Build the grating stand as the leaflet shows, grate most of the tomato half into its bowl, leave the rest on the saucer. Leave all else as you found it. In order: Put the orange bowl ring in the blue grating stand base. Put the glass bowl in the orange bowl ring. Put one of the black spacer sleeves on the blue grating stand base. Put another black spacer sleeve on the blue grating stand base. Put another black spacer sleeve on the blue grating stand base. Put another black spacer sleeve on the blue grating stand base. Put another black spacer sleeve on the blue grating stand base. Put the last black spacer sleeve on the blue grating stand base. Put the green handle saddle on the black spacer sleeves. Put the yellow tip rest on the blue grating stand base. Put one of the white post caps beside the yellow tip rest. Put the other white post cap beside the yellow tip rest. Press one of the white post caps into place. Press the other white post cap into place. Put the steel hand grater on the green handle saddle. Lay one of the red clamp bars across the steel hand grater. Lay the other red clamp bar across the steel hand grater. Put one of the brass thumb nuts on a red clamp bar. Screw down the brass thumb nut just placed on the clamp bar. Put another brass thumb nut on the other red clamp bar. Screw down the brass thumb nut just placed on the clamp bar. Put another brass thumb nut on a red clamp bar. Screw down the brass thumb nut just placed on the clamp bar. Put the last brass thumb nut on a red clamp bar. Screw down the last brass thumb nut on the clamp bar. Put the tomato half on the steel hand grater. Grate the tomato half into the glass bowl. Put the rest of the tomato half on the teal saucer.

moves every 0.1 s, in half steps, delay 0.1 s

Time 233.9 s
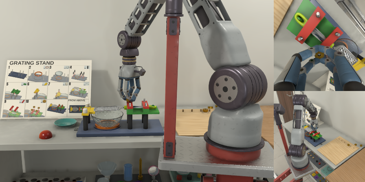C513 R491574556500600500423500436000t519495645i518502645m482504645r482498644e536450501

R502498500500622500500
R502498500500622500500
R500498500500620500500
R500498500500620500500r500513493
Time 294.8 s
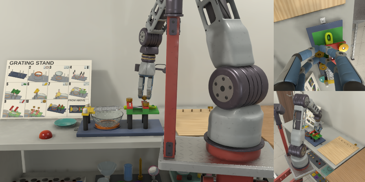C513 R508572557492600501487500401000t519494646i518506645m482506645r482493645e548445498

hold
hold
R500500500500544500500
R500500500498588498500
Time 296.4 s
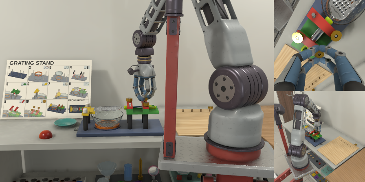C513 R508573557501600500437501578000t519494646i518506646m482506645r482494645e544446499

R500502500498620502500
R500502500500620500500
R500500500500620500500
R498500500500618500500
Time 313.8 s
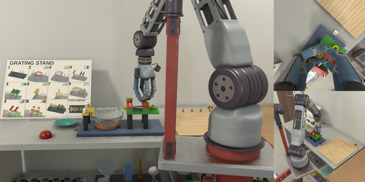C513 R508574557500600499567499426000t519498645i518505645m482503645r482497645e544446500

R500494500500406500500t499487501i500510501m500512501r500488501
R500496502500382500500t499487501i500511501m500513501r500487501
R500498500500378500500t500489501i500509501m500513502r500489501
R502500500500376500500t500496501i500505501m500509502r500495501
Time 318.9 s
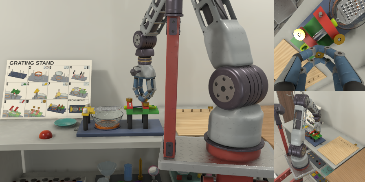C513 R508574557501600499425501567000t520496645i518502644m482504646r482498644e544447500

R500498500500624500500
R500496500500624500500t498531478
R500496500500624500500
R498498500502624500500
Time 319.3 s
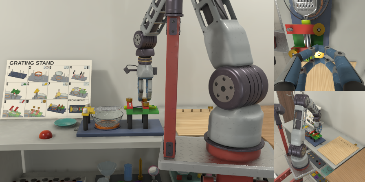C513 R508574557500600499502501600000t520495646i518502644m482504646r482498644e544447500

R498498500502624500500
R498496500500624500500
R498496500500624500500
R498498500500624500500m500457463
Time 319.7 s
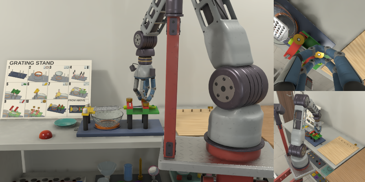C513 R508574557500600499577500563000t520495646i518501643m482505646r482498644e544446500

R498496500500624500500
R498496500500624500500
R498498502500624500500
R498498502500624500500t499533476
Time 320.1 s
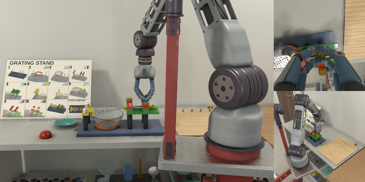C513 R508574557500600500596499473000t520493647i518500643m482507647r482500642e544446500

R498500502500618500500i500463470r500535471
R500502500500578500500m500452461
R500506500500534500500
Ri500466471r500532473
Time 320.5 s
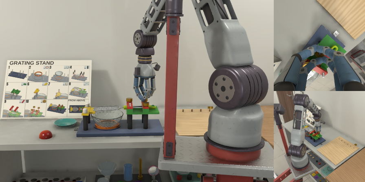C513 R507573557500600500569500427000t520490647i518497642m482510648r482503641e544446499

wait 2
R500506500500500500500t499533478i500470475m500454465r500528477
R500506498500496498500t499519489i500487491m500472483r500512492
R500506498500494498500t499500498i500510502m500497497r500489503
R500506498498494500500t499492499i500520504m500507499r500479505
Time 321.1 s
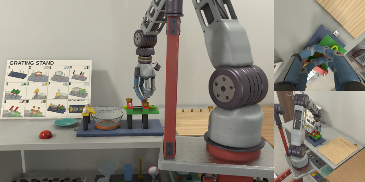C513 R507573557500600500569500428000t520490647i518498642m482511648r482503641e544446499

Ri500520505r500478506
Ri500524506m500505500r500475507
Ri500527508r500471509
Ri500531509m500501500r500468510
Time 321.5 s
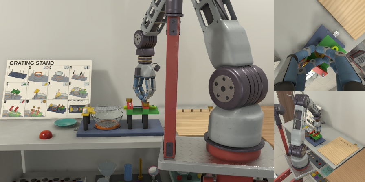C513 R507574557500600499571500430000t519482646i518499639m482517647r482502639e544446500

Ri500534510r500464511
R502490500500500498500t500497500i500542509m500503499r500457510
R504470502500496498500t500494500i500550508m500506500r500449509
R519464513500478500500t500491501i500549505m500509500r500455505
R544474534500446502500i500504499r500497498
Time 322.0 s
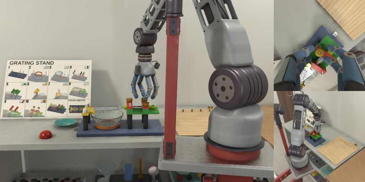C513 R508570558501600500573499432043t519478646i518537648m482521646r482462649e545446499

R566494549498422502500t500496500i500486499r500514498
R573506557498410500500i500481499r500518499
R573514557498406500500i500488499r500511499
R575516558498404500500
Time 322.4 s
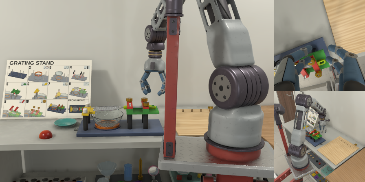C513 R521569567500600498598500479042t519473647i518531647m482527647r482469647e550446502

R575516560498404500500
R575514560498404498500
R573514557498404498500
R574516555498404498500
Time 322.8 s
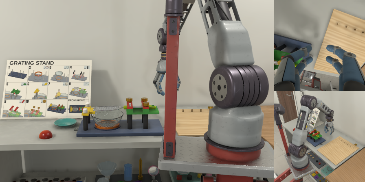C513 R536572579502600496590500544039t519473646i518527647m482527647r482472646e555449510

R573516557498404498500
R573516557498404496500
R573514557500404496500
R575514558500404496500
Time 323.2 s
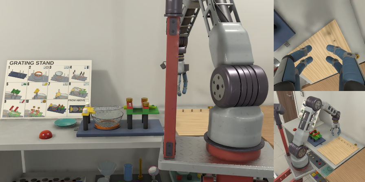C513 R551575591506600497543501590038t519473646i518527647m482527647r482472646e560454519

R575514558500404498500
R575516558500404498500
R574516555502404496500
R573516557502404496500
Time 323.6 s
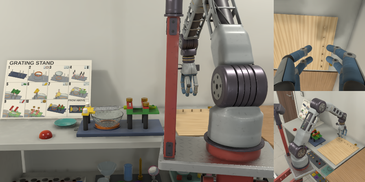C513 R566578602507600501478501598038t519473646i518527647m482527647r482472646e566459526

R574514555502404496500
R577514558502404498500
R575514558504404498500
R575516558504404498500
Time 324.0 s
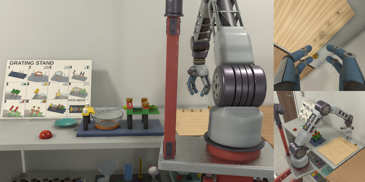C513 R581581614506600507422500563038t519473646i518527647m482527647r482472646e573464532

R572522553504408498500
R570536551504414498500
R552548540502432500500
R529550521502462500500
